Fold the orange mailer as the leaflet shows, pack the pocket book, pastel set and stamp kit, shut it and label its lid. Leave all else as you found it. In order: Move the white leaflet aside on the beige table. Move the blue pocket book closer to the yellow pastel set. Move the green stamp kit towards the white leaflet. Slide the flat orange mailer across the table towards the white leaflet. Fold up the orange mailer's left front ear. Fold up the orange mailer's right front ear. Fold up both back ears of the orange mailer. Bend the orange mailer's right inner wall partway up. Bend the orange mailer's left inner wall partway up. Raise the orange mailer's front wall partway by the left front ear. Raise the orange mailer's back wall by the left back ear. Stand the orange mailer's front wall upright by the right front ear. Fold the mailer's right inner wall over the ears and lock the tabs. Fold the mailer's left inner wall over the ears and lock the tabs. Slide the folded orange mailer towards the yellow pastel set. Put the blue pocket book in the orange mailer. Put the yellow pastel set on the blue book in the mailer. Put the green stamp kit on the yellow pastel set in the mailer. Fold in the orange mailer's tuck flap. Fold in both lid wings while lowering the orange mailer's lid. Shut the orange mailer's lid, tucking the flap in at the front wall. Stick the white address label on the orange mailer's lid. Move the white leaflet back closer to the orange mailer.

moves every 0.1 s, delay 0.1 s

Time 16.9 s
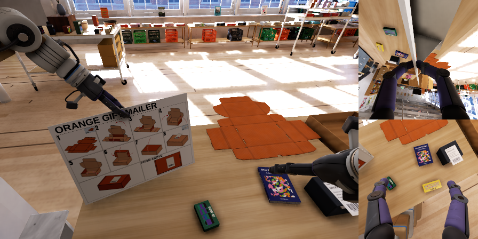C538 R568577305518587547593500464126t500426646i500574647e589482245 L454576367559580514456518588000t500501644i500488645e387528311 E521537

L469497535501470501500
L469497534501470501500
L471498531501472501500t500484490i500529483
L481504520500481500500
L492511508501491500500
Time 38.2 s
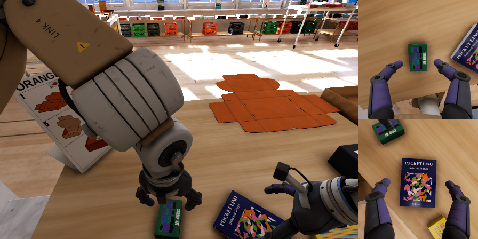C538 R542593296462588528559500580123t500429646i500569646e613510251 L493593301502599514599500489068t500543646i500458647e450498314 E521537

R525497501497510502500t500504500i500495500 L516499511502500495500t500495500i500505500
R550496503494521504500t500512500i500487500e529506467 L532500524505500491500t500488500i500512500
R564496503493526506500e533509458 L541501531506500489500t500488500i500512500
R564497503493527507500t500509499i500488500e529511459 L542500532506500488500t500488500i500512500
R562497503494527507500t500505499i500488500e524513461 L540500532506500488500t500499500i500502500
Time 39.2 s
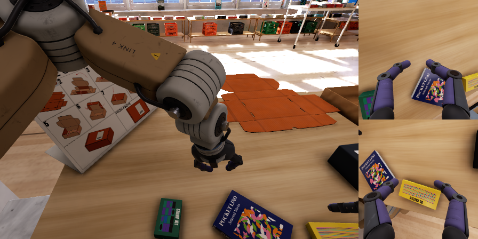C538 R595591299468586540595528516075t500449646i500541647e632520220 L527594328532590529595471487033t500525646i500475647e456507317 E521537

R562496504500526508500t500509500i500488500 L540500532507499488500t500499500i500501500
R563496503500527509500t500508500i500488500 L541500532507500487500t500494498i500508498e516518501
R561496503501526509500t500510500i500495500 L540501531507500487500t500502501i500497501
R562496504502527508500t500512500i500495500 L540500532507500487500t500501501
R562496504503527507500t500512500i500497500 L540500533507500488500
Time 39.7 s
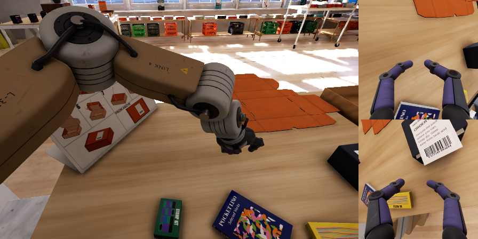C538 R628589302475581554586544473046t500463646i500526647e635526209 L549595345548579538588455483025t500522645i500480646e463516318 E521537

R561496504504527507500i500499500 L540500532507500488500i500498501
R562496504506527507500t500503499i500492498 L541501532507499487500
R557496503506525506500t500504500i500499500 L538500530507500488500
R535497501504516503500t500505499i500493498 L523499519505500492500
R513497501502507501500t500503501i500502501
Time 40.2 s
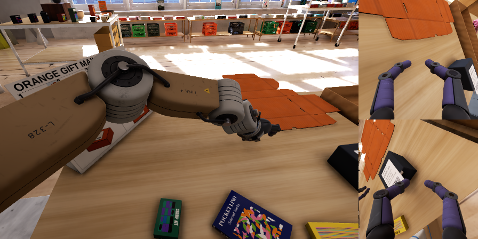C538 R659588304492574567560557444030t500474646i500521646e635530207 L569596361561564546578442478030t500523646i500477647e473529315 E521537

Rt500503499i500494499
Rt500500501i500503501
hold
hold
R498498500
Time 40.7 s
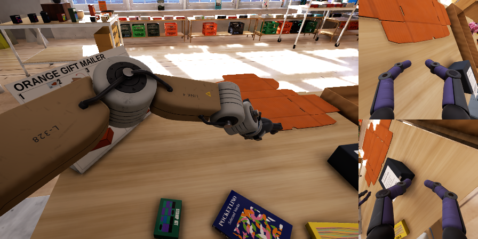C538 R661588304494573568558558443028t500477646i500521646e636531207 L570595362562562547577440477030t500523646i500477647e475532315 E521537

R497498500
hold
hold
hold
B501497503
B503489512
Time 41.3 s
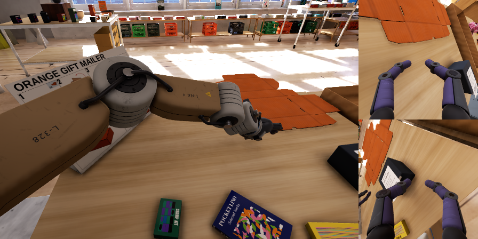C538 R660588304494573568558558443029t500477646i500522646e636531208 L570595362563562547577440477030t500523646i500477647e475532315 E521537

B506478524
B510466537
B513456549
B516448558
B519440567
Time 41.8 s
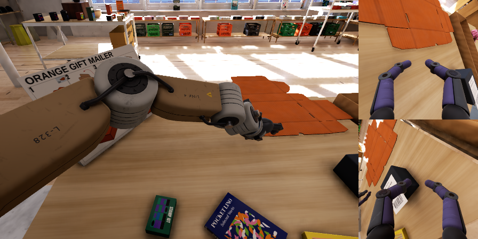C538 R661588304494573568558558443029t500477646i500522646e636531208 L570596362563562547577440477030t500523646i500477647e476532315 E521537

B521436571
B521435572
B521435572
B520438569
B517445561
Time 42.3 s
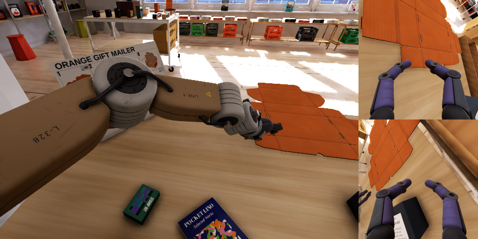C538 R660588305494573568558558443029t500477646i500522646e636531208 L570595362563562547577440477030t500523646i500477647e475532315 E521537

B515452553
B512460544
B508472531
B504484518
hold
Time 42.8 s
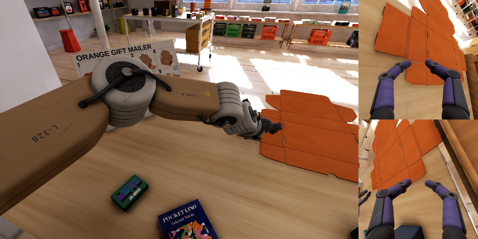C538 R659589304494573568558558443029t500477646i500522646e634530207 L569596362562563547577440477030t500523646i500477647e473531315 E521537

hold
hold
hold
hold
hold
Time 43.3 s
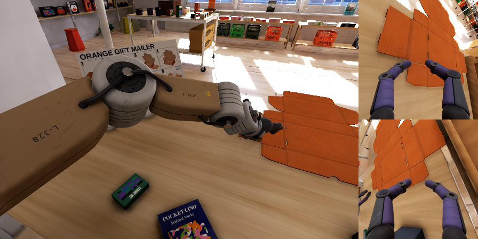C538 R660588304494573568558558443029t500477646i500522646e636531207 L570595362563562547577440477030t500523646i500477647e475532315 E521537

hold
E499500
E485498
E457494
E421489
E389484
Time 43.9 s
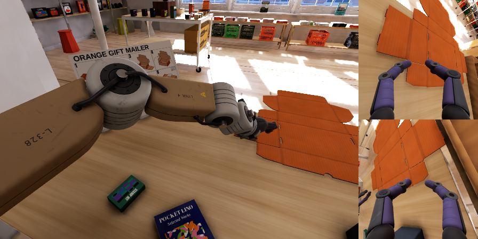C537 R656588312491573567561558446029t500477646i500522646e637531214 L563596365560562550578440481030t500523646i500477647e470532313 E518537

E369481
E366480
E380482
E409487
hold
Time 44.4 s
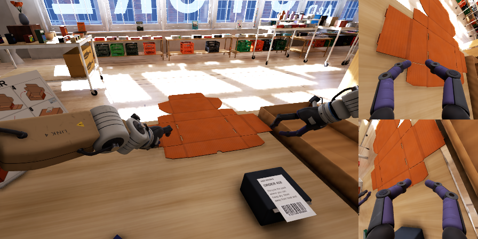C532 R580590388453573550581558491029t500477646i500522646e620532296 L474597377520562576574440530030t500523646i500477647e428533281 E483532

hold
hold
hold
hold
hold
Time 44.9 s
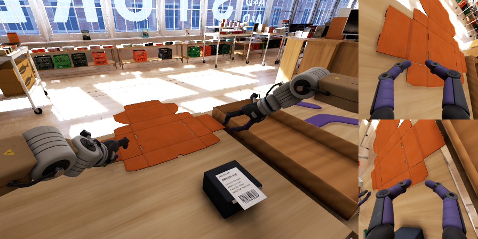C531 R549591400445573540581558507029t500477646i500522646e606533318 L446598369505562578567440543030t500523646i500477647e419534267 E472530

hold
R492506515 L500499498
R484513532 L501500498
R479518541
R480516540500501499500 L500500498
R487509524
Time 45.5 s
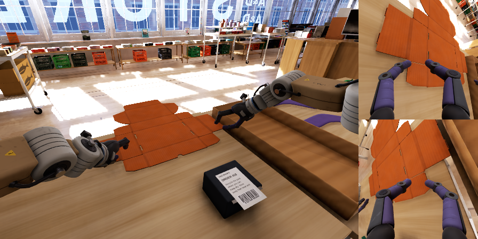C531 R543597413445574539581558506029t500477646i500522646e593534326 L447598369505562578567440543030t500523646i500477647e420534267 E472530

R495502508
hold
hold
hold
hold
